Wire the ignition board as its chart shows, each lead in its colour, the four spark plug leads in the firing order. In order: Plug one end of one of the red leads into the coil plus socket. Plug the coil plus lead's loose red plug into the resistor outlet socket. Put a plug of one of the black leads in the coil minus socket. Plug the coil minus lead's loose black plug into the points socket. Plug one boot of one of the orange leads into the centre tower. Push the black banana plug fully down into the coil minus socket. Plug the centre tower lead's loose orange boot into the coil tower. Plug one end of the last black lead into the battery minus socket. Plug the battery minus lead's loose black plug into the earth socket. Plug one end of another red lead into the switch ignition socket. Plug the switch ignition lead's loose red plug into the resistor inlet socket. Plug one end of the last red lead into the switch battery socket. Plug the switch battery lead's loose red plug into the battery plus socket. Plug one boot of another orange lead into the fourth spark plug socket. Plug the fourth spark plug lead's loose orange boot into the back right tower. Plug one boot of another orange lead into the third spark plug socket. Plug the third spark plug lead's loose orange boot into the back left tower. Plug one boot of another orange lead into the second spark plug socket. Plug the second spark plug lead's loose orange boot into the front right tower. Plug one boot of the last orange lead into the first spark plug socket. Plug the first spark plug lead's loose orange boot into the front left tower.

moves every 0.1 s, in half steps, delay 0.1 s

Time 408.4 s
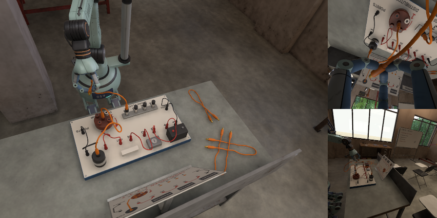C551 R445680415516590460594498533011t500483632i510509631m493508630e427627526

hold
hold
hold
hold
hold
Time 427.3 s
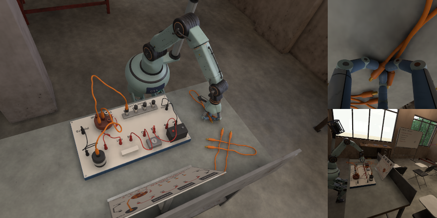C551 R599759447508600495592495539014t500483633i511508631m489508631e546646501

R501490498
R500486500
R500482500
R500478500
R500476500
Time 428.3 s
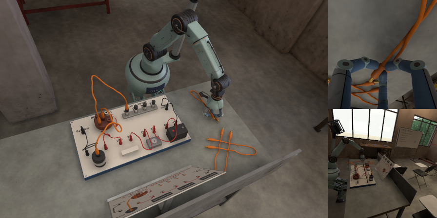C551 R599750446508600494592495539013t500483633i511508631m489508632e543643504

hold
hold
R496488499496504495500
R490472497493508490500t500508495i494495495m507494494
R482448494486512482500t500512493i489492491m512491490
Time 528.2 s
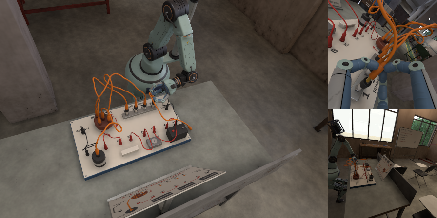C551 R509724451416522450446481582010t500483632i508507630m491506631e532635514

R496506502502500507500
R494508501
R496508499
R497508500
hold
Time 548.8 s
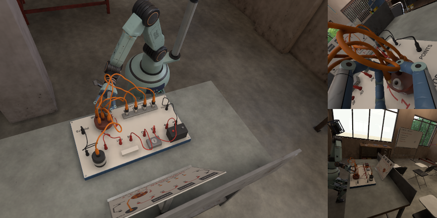C551 R453724422497523403464590523009t500489630i510513631m490498629e496637507

hold
R500500500500500503500
R500498500500500510500
R500496503501500518500
R501494506504500528500
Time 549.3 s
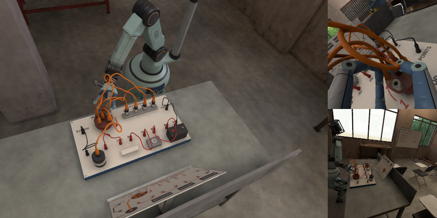C551 R453724423496523403459588523009t500489630i510513631m490498629e497637507

R501492506504500535500
R502494504502500531500
R502496504503500522500
R500498503502500511500
R500498500
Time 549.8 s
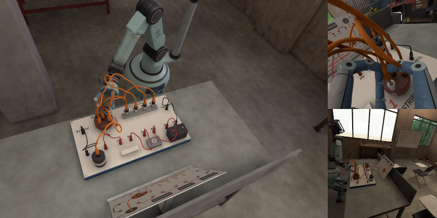C551 R453723424490524404438574525009t500489630i510513632m490498630e501635509

hold
hold
R502504501500500503500
R502508501
R500510500500500503500
R501512498
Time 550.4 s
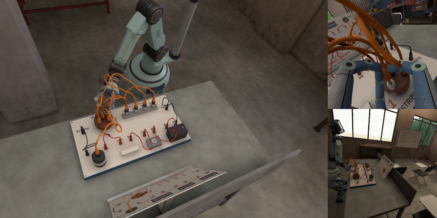C551 R454724424489524403437573525009t500489630i510513632m490498630e500636509

R502512497
R502510497
R502508497
R501508498
Rt500508496i487485490m512501493
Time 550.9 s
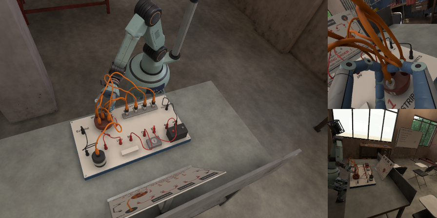C551 R454726424489524403436573525009t500489630i510513632m490498630e499637506

Rt500509494i485485488m514500491
R500504500500500500500t500511493i483484486m515499489
Rt500512492i482483485m516499488
hold
R502502501t500510494i485485488m514500491
R501502506t500509494i486486489m512501492
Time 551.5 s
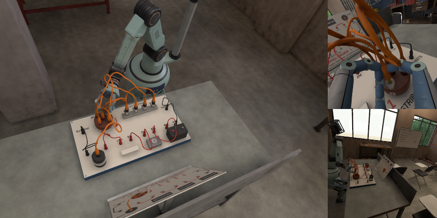C551 R454727423489523403436573525009t500489631i510512632m491497630e498637506

R501502508t500508495i487486490m511501493
R501504508t500507496i488487491m510502494
R500504510i489487492
R502504511m510503495
R501504508t500507496m509503495
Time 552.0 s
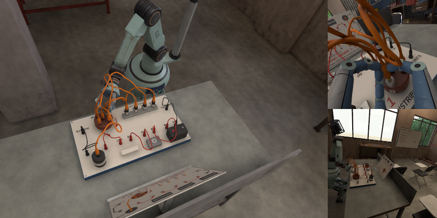C551 R454726425489523403436573525009t500489632i510512633m491497630e498637507

hold
Ri489488492
hold
hold
R499504504
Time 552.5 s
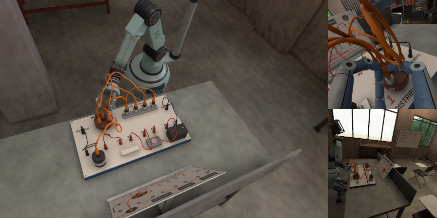C551 R454726426489523403436573525009t500488632i511512634m491497630e499637507

R498504506
R498502506
R499502504
hold
hold
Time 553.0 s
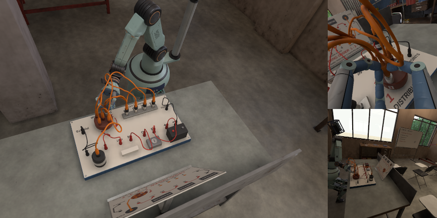C551 R454727427489523403436573525009t500489632i511512634m491497630e498637507

hold
hold
Rm509503496
hold
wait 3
R499504502t500509494i487486489m512502493
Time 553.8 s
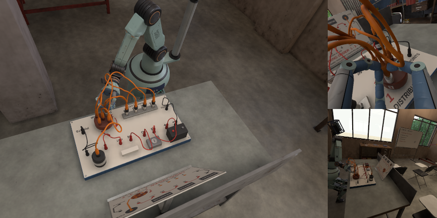C551 R454727427489523403436573525009t500488632i511512634m491497630e498637507

Rt500516488i479482479m520497484
R500506500t500522482i472478468m526493474
R502508501t500522481i472478467
R502510501t500521482
R502512501m526493473
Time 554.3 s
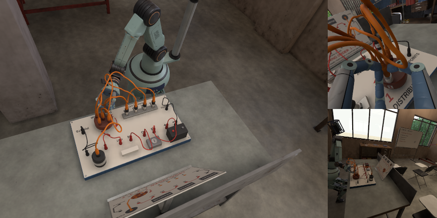C551 R454727427489523403436573525008t500490632i509514633m491497630e498637507

R502514501
R502516501
R502518501
R502520501
R502518501
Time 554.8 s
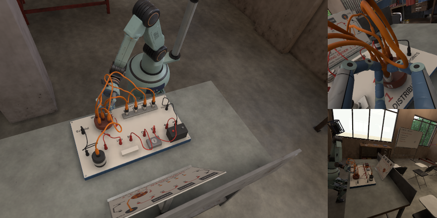C551 R454729427489523403435572524008t500490632i509513633m491497630e497638506

R502520501
R502522501
R502524501
hold
Rm526494473
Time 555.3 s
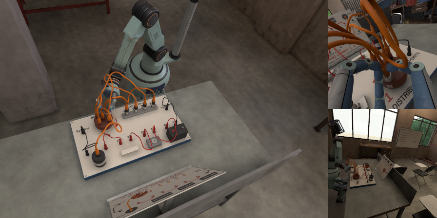C551 R454729427489522403435572524008t500488632i509512633m491495631e496638505

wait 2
R502518501t500521483i474480471m523493475
R502514501t500511492i484487485m513498488
R502506501t500498498i499496496m497506498
R502500501t500495500i505497499m493509502
R502496501t500491501i509501499m489512503
R502494501i508500500m491511504
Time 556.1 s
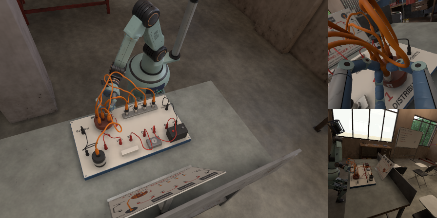C551 R454729427489524403436573525014t500485631i512511633m487500630e497638506

R502496501t500494501i509500500m493513502
R499496504i505500500m497507500
R499494514500498500500i501500500m499503500
R500490527500494500500t500498500i500501500m500502499
R495486546500484500500m500500499
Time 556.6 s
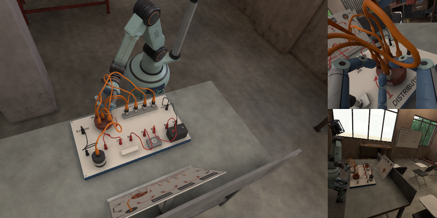C551 R454728430490524403436573524032t500477633i521512632m479512633e497637507

R488484563500470500500t500498500i501501500m499500500
R479490572502458501500
R475496574504448501500t500498500i501501500
R473500572508440503500m499501500
R473504570511438506500i501501500m499501500
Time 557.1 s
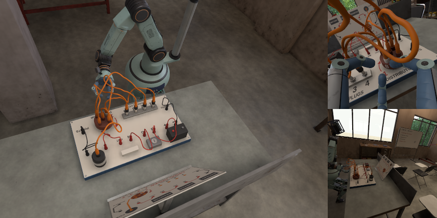C551 R451725447524526407430572502035t500474633i522513632m478512633e486637513

R476504562515438506500
R478502553517442508500
R483502540514454508500
R489502524508470506500
R496500509503484502500
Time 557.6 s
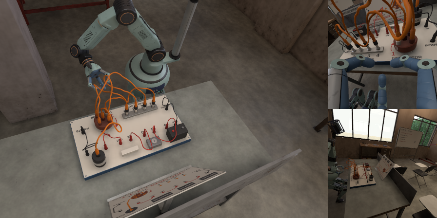C551 R446726462563539433432569476037t500474633i523513633m477513633e471643515

R499500502
hold
hold
R494500511t500498500i502501500m498501500
R485500524t500494500i505503500m495503500
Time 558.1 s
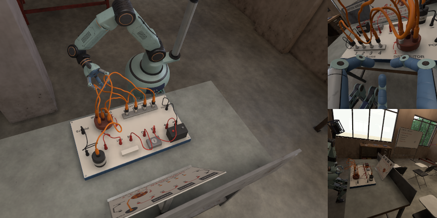C551 R446726463566540436432568473037t500474633i523513633m477513633e469644514

R474498541t500494501i505503501m495503501
R466498555t500496500i504502501m496502501
R463498562t500495504i505503505m495503505
R463498560t500497504i506503507m494503507
R471498546t500496506
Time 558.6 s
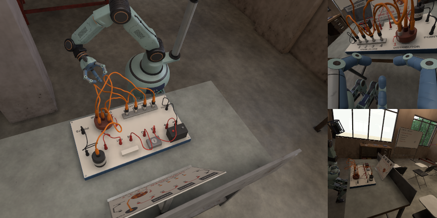C551 R438725477566540436432568473053t500466635i530518636m470517636e464645520

R483500530
R492500514t500498502
hold
hold
Rt500499500
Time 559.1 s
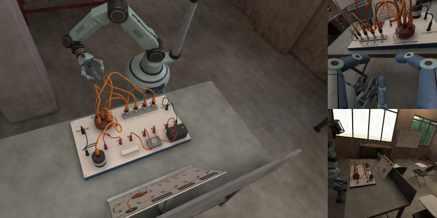C551 R434725482566540436432568473060t500463640i533519640m467519640e460646523

hold
hold
hold
hold
hold
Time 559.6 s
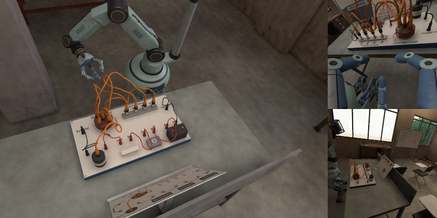C551 R434725482566540436432568473061t500462640i533519640m467519640e460646523

hold
hold
hold
hold
hold
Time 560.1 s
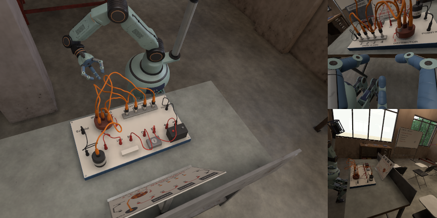C551 R434725482566540436432568473061t500462640i533519640m467519640e460646523

done
